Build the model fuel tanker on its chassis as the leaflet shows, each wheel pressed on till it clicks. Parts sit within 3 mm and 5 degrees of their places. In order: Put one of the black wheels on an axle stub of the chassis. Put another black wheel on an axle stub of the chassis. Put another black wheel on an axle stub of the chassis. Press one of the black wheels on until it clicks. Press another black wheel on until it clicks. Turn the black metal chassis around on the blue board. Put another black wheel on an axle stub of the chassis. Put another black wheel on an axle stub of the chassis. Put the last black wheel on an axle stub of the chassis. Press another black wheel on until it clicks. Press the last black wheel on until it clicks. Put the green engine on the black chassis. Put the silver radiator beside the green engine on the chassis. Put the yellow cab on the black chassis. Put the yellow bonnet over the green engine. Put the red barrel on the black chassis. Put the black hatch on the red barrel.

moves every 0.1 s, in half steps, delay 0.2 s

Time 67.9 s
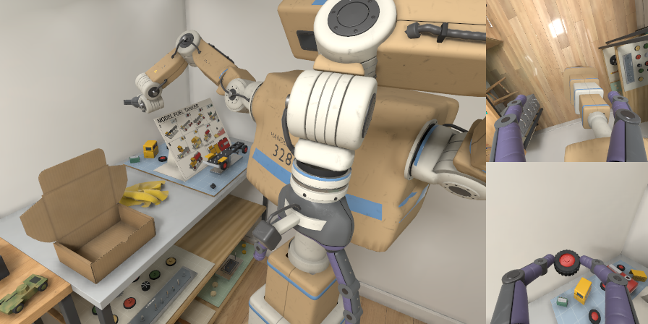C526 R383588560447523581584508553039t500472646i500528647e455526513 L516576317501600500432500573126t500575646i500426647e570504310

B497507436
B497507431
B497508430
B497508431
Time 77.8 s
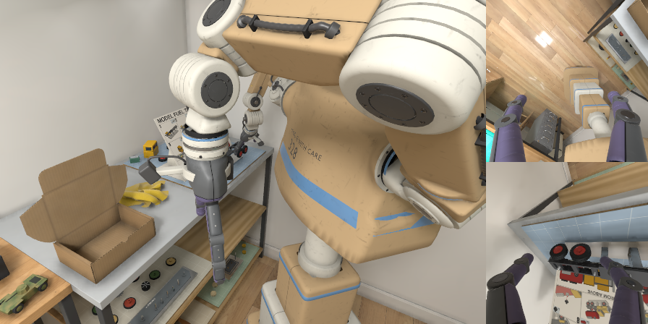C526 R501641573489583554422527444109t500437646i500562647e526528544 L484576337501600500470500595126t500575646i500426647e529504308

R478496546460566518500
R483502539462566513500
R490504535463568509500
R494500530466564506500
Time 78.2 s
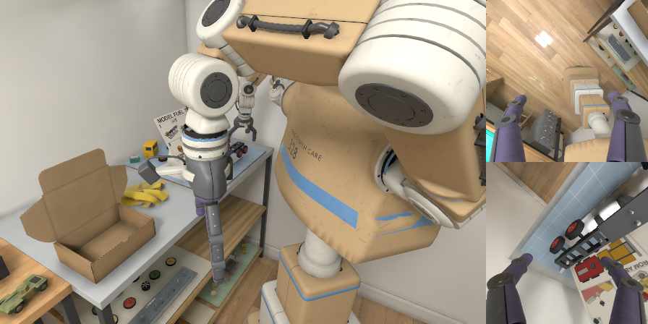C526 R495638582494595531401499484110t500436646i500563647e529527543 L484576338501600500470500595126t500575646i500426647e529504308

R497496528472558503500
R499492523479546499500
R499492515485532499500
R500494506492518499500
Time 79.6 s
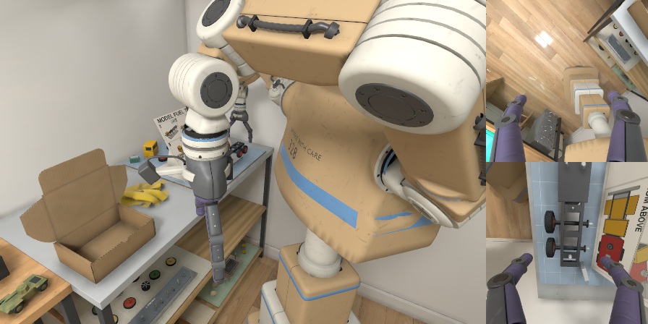C526 R493640591500600500412500548110t500436646i500563647e518542546 L484576337501600500470500595126t500575646i500426647e529504307

R498532499
R500532500
R501526498
R499518497
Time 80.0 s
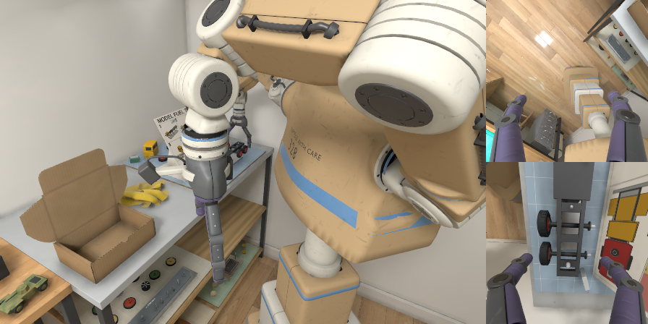C526 R492647592500600499412500547110t500436646i500563647e515547546 L484576338501600500470500595126t500575646i500426647e529504307

R501508498
hold
hold
hold
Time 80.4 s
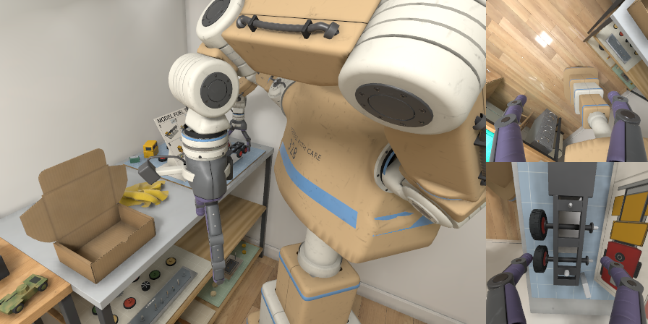C526 R491651592500600499412500547110t500436646i500563647e513550546 L484576337501600500470500595126t500575646i500426647e529504307

hold
R504496499t500513500i500488500
R504498499
Ri500488500
Rt500496500i500499500
Rt500502501i500489501
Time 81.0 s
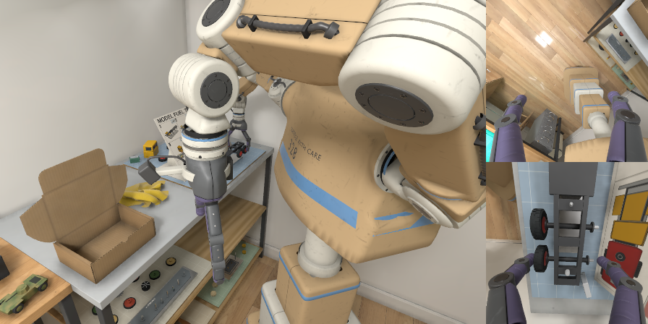C526 R491651592500600500412500547092t500445646i500554647e514550546 L484576337501600500470500595126t500575646i500426647e529504307

Rt500516501i500472498
Rt500533497i500453490
Rt500535495i500451487
Rt500537494i500449485
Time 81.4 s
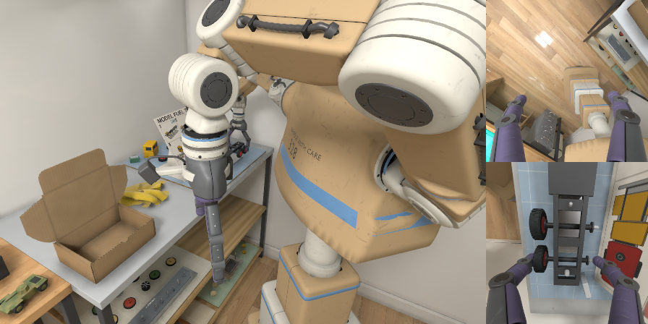C526 R491651592500600500412500547087t500445647i500549647e513550546 L484576338501600500470500595126t500575646i500426647e529504307

Rt500536494
Ri500458488
Rt500527497i500466493
Rt500507500i500503501
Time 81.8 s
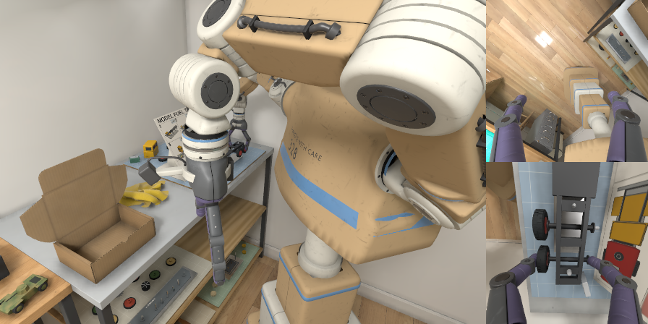C526 R491651592498600500411499546074t500450646i500541645e514550546 L484576337501600500470500595126t500575646i500426647e529504308

Rt500508500
Rt500509499i500503501
R502504501t500510499
Rt500511500i500500502
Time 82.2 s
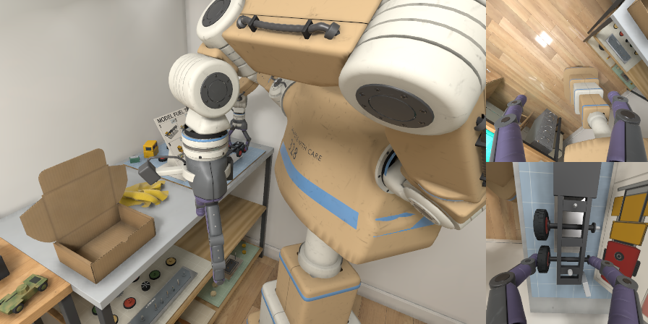C526 R491651591498600500411499546076t500450646i500543646e514550546 L484576337501600500470500595126t500575646i500426647e529504308

Rt500511500
Rt500502501i500507502
Rt500490501i500520500
Rt500487501i500523500
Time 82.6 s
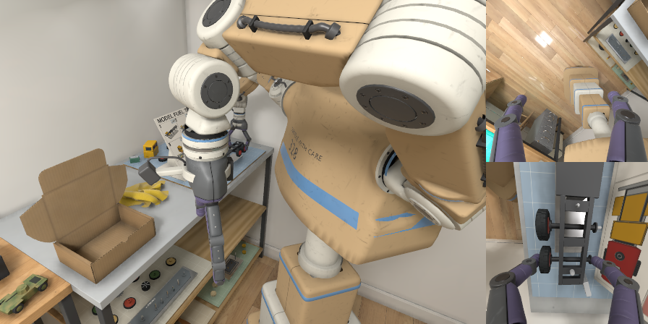C526 R492650591499600500411499546077t500453646i500547646e514550546 L484576337501600500470500595126t500575646i500426647e529504308

Rt500485500i500522498
Rt500491499i500503499
Rt500496499i500495500
Rt500500499
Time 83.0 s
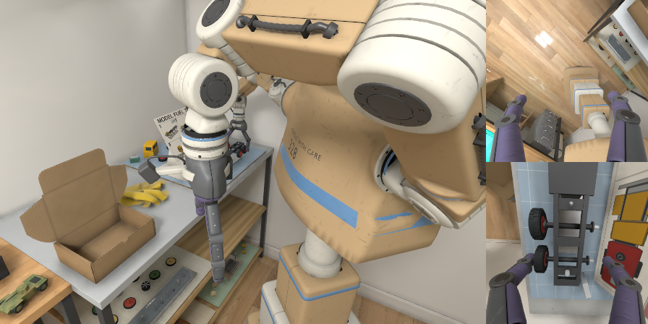C526 R491652592499600500412500547112t500440647i500568647e513551546 L484576338501600500470500595126t500575646i500426647e529504308

hold
R501496496
R496498488i500499500
R491498478
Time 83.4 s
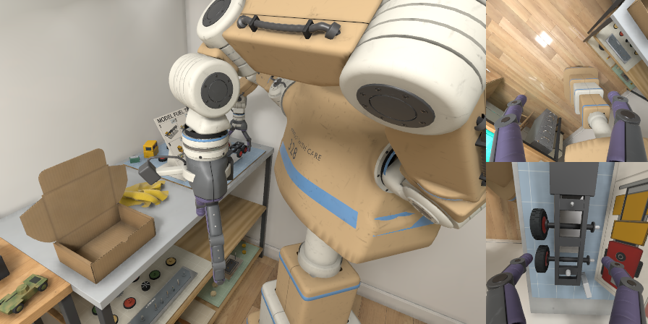C526 R491651592499600500412500547111t500437646i500564647e514550546 L484576337501600500470500595126t500575646i500426647e529504307

R483498463499500497500
R478498453499502497500
R479498455
R484496465
